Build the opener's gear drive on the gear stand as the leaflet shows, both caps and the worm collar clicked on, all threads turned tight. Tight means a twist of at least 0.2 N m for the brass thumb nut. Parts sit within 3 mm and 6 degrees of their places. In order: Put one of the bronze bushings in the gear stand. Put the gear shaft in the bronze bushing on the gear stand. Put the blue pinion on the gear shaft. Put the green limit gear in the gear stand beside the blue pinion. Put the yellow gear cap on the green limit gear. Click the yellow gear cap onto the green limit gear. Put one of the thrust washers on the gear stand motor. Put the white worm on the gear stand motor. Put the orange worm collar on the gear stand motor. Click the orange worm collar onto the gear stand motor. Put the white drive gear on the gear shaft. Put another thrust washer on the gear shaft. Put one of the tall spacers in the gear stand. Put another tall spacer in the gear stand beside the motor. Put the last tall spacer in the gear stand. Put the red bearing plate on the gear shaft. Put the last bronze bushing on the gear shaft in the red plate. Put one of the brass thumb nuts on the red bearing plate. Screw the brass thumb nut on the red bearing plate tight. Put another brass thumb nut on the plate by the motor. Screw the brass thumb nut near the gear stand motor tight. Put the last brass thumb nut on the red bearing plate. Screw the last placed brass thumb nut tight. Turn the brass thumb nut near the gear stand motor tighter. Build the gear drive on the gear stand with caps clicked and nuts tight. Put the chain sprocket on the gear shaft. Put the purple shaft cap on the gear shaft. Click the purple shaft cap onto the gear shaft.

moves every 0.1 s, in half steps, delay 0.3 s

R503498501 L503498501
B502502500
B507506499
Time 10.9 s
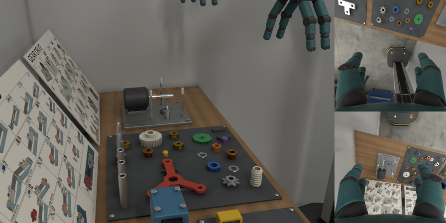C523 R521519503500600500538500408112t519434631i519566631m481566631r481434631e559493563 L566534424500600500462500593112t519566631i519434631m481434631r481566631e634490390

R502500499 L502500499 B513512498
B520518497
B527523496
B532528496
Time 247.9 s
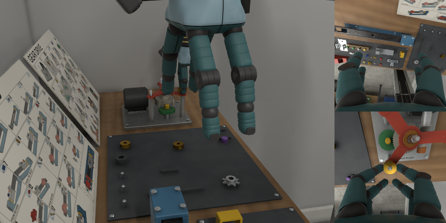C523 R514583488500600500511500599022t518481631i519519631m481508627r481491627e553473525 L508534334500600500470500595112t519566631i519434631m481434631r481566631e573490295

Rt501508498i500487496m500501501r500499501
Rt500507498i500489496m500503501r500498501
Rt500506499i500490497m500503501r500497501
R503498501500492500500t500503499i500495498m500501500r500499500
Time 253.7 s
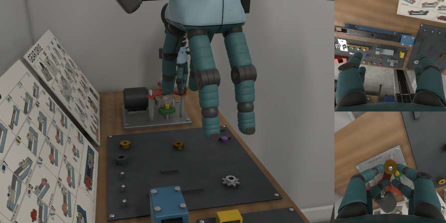C523 R505583491500600499455499411023t518481631i519520631m481511628r481490628e552476525 L508534334500600500470500595112t519566631i519434631m481434631r481566631e573490295

R527498504500654500500t500507498i499488496m500501501r500499501
R528498498500654500500
R527498494499654498500t500506498i499489497m500502501r500498501
R524498489499654498500i499491497m500503501r500497501
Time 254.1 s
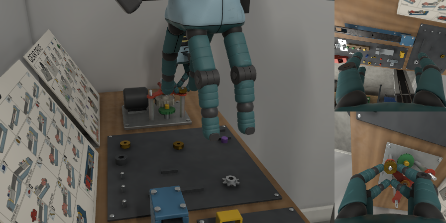C523 R509583493499600500402499479022t519481631i519519631m481508627r481492627e553474525 L508534334500600500470500595112t519566631i519434631m481434631r481566631e573490295

R520498484500654500500t500505499m500503501r500497501
R518500480500654500500i499492498m500503501r500497501
R513500477500652500500i499491497r500499500
R508500476500652500500t500506498i499491497m500501500
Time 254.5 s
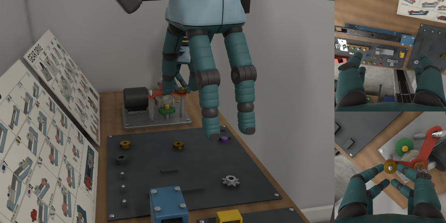C523 R513583492500600500422500563023t518481631i519520631m481510628r481490628e554472525 L508534334500600500470500595112t519566631i519434631m481434631r481566631e573490295

R503498476500646500500i499491497
R502498482500604500500
R500498490500558500500t500507498i499490497m500498499r500501500
R502500496t500508498i499488496m500496499r500503499
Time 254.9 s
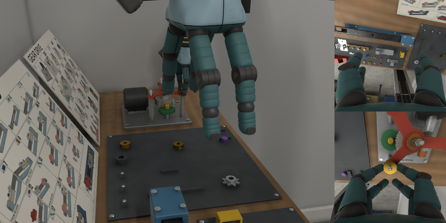C523 R514583489500600500499500600023t518481631i519520631m481512629r481489628e553474525 L508534334500600500470500595112t519566631i519434631m481434631r481566631e573490295

Ri499487496r500504499
Ri499487496m500497499
Ri499489496m500500499r500501500
R503498501500492500500t500504499i500494498m500501500r500499500
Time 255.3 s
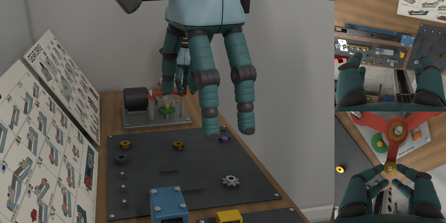C523 R514583487500600500534500594022t518481631i519519631m481509628r481491628e553475525 L508534334500600500470500595112t519566631i519434631m481434631r481566631e573490295

R504498502500476500500t500501500i500501500
R504498509500444500500t500498500i500502500m500503501r500497500
R503498515500404500500t500496500i500504500m500505501r500495501
R502500521500374500500
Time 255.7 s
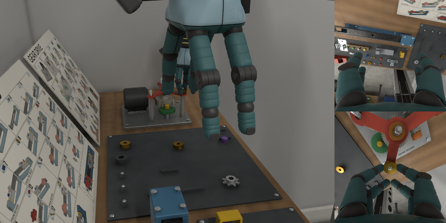C523 R514583487500600500530500595024t518480631i519520631m481509627r481491628e553475525 L508534334500600500470500595112t519566631i519434631m481434631r481566631e573490295

R497500521500356500500i500502500
R493498522501350502500i500499500m500507502r500493502
R486498519498348501500i500499500m500508502r500492502
R483498514500346500500m500508502r500492502
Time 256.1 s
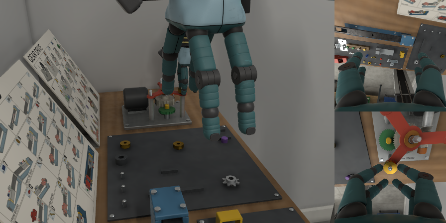C523 R514584490500600500467500594031t518477631i519524631m481513628r481487628e554473525 L508534334500600500470500595112t519566631i519434631m481434631r481566631e573490295

R481498511500346500500r500494501
R479498505501346502500m500503501r500496501
R478498500500346500500m500502501
R479498495500348500500
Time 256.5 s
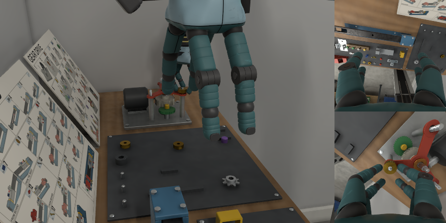C523 R511583493500600500406500534030t518477631i519523631m481521630r481480630e553473525 L508534334500600500470500595112t519566631i519434631m481434631r481566631e573490295

R481498489500348500500
R484498484501348502500
R487498480501346502500
R493498478501346502500
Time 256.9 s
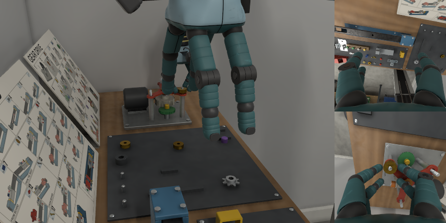C523 R507583493500600500414500449030t518477631i519523631m481523631r481477631e552475525 L508534334500600500470500595112t519566631i519434631m481434631r481566631e573490295

R496498476500346500500
R502498474500348500500
R506500474500348500500
R513500477500346500500
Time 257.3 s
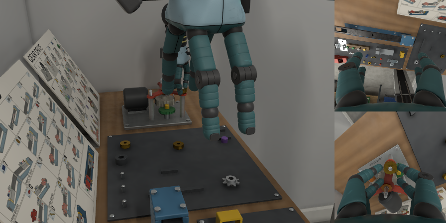C523 R505583489500600500486500401030t518477631i519523631m481523631r481477631e552478525 L508534334500600500470500595112t519566631i519434631m481434631r481566631e573490295

R515498480501346502500
R520498484501346502500
R523498487500348500500
R526498492500348500500
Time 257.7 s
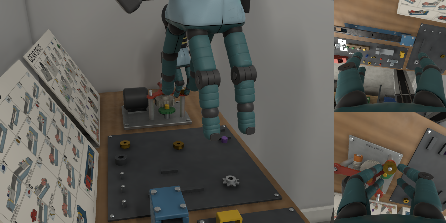C523 R506584486500600500568500427030t518477631i519523631m481523631r481477631e551480524 L508534334500600500470500595112t519566631i519434631m481434631r481566631e573490295

R528498498500348500500
R523498502500374500500
R516498502500420500500
hold
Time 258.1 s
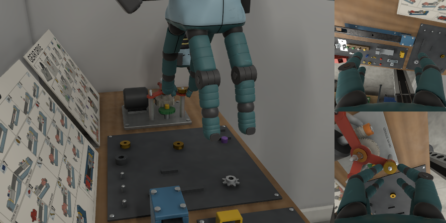C523 R510583484500600500600500507030t518477631i519523631m481523631r481477631e552478525 L508534334500600500470500595112t519566631i519434631m481434631r481566631e573490295

hold
hold
hold
R502500499500502500500t500505500i500495500m500495500r500505500
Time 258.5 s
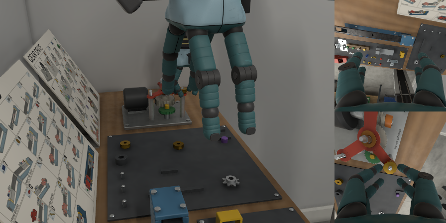C523 R511583484500600500591500540030t518477631i519523631m481523631r481477631e552477525 L508534334500600500470500595112t519566631i519434631m481434631r481566631e573490295

R502500499500506500500
R501498497500512500500t500505500m500495500
R499498498500520500500t501500500i500501500m500495500r500505500
R496498498500540500500t500501500i500499500m500498500r500502500
R492498498501564502500t500513495i500481493m500483493r500517493
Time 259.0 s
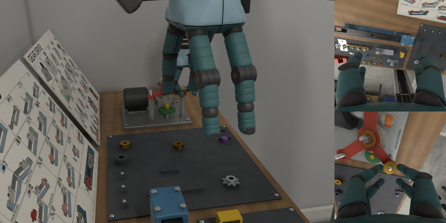C523 R511583484500600500592500539025t518480631i519520631m481519631r481481631e552477525 L508534334500600500470500595112t519566631i519434631m481434631r481566631e573490295

R487498499501596502500t500525488i500464481m500468481r500532482
R483498500500620500500t500532482i500455469m500460470r500539471
R482498505500634500500m500470477r500529478
R484498508500640500500r500529478
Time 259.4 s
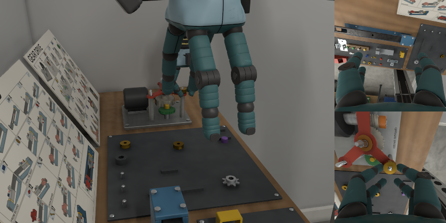C523 R510583484500600500599500514022t518481631i519519631m481510629r481490629e552478525 L508534334500600500470500595112t519566631i519434631m481434631r481566631e573490295

R486498512500642500500
R488498515501644502500
R492498517501644502500
R496498519500644500500
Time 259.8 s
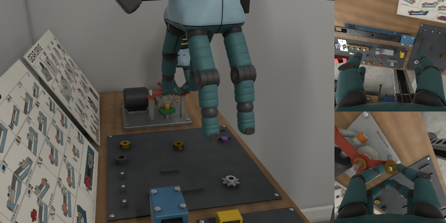C523 R506584485500600500574499433020t518482630i519518631m481505626r481495626e551480524 L508534334500600500470500595112t519566631i519434631m481434631r481566631e573490295

R500498522500644500500
R505498521500644500500
R509498520500644500500
R512498518500644500500
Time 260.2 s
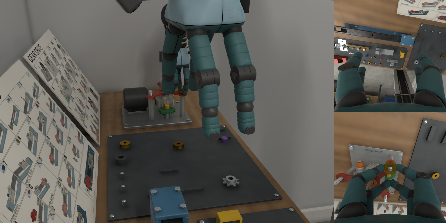C523 R505584489500600499500499400020t518483630i519519631m481505626r481495626e551479524 L508534334500600500470500595112t519566631i519434631m481434631r481566631e573490295

R517498515500644500500t501530484i500455468
R521498513502644499500
R523498509502644499500
R522498504500636500500
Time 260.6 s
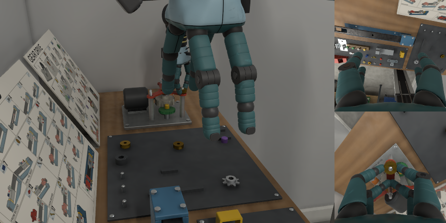C523 R506584492500600499433499426020t518483630i519519631m481505626r481495626e552476525 L508534334500600500470500595112t519566631i519434631m481434631r481566631e573490295

R517498500500598500500
R511498502500554500500
R505498504
hold
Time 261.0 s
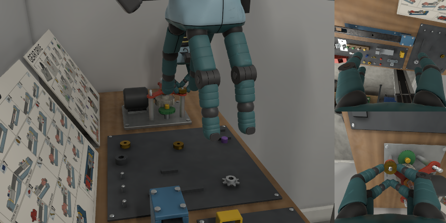C523 R509584493499600499400499496020t518482630i519519631m481505626r481495626e552473525 L508534334500600500469500595112t519566631i519434631m481434631r481566631e573490295

hold
hold
R507498503502528499500
R509498503500550500500
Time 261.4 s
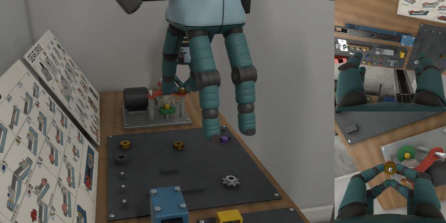C523 R510584493499600500401499511020t519483630i519518631m481505626r481495626e553473525 L508534333500600500470500595112t519566631i519434631m481434631r481566631e573490295

R509498503500548500500
R507498503
hold
hold
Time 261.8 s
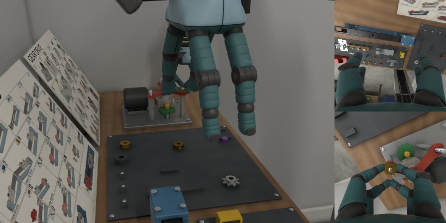C523 R511584493499600500404499528020t519483630i519518631m481505626r481495626e553472525 L508534333500600500470500595112t519566631i519434631m481434631r481566631e573490295

hold
hold
R507498503500528500500
R510498500500550500500e507508503
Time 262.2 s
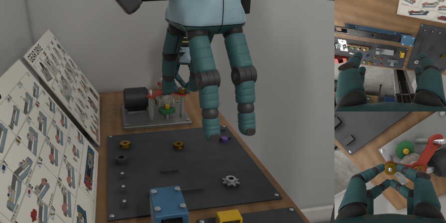C523 R511584492499600500406499535020t519483630i519518631m481505626r481495626e553472525 L508534333500600500470500595112t519566631i519434631m481434631r481566631e573490295

R510498500500548500500e507506503
hold
Rt500529485i500456468
hold
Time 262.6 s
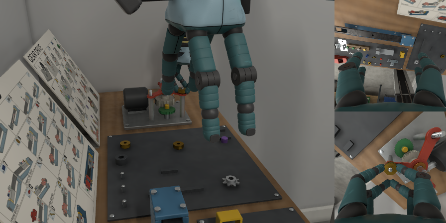C523 R512584492499600500415499553020t519483630i519518631m481505626r481495626e554473525 L508534333500600500470500595112t519566631i519434631m481434631r481566631e573490295

hold
hold
R508498502499528498500
R512498499499550498500
R512498499502548499500
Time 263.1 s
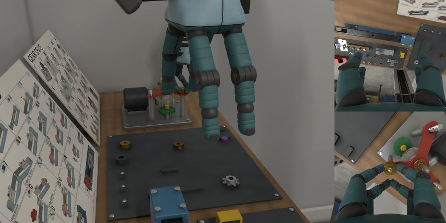C523 R512584492499600500418499557020t518483630i519518631m481505626r481495626e554473525 L508534333500600500470500595112t519566631i519434631m481434631r481566631e573490295

R510498500502530499500
hold
R507498503
hold
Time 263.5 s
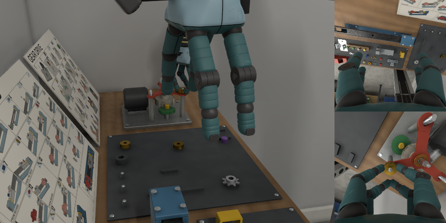C523 R513584491499600500431500573020t518482630i519518631m481505626r481495626e554473525 L508534333500600500470500595112t519566631i519434631m481434631r481566631e573490295

hold
R509498499500528500500
R511498498500550500500
R511498498500548500500
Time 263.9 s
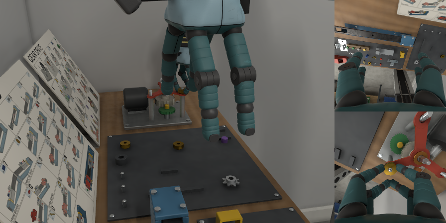C523 R513584491500600500434500575020t518482630i519518631m481505626r481495626e554473525 L508534333500600500470500595112t519566631i519434631m481434631r481566631e573490295

R510498500500530500500
R508498502
hold
hold
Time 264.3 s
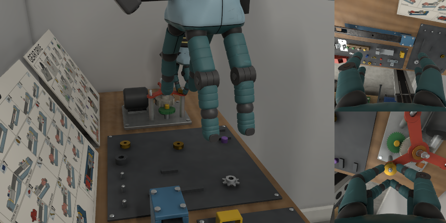C523 R513584491499600500452500588020t518482630i519518631m481505626r481495626e554473525 L508534334500600500470500595112t519566631i519434631m481434631r481566631e573490295

hold
R508498497499528498500i500455467
R508498494499550498500
R508498494500548500500
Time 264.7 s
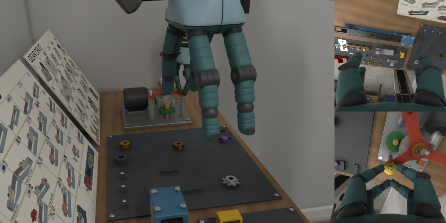C523 R513584491499600500454500589020t518482630i519518631m481505626r481495626e554473525 L508534334500600500470500595112t519566631i519434631m481434631r481566631e573490295

R507498496500530500500
R506498498
hold
hold
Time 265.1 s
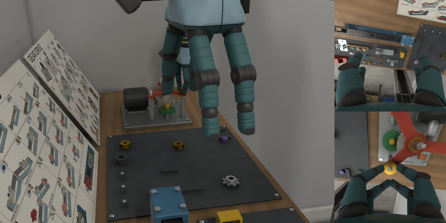C523 R514584490499600500475500597020t518482630i519518631m481505626r481495626e554473525 L508534334500600500470500595112t519566631i519434631m481434631r481566631e573490295

hold
R508498497502528499500
R507498493502550499500
R507498493500548500500
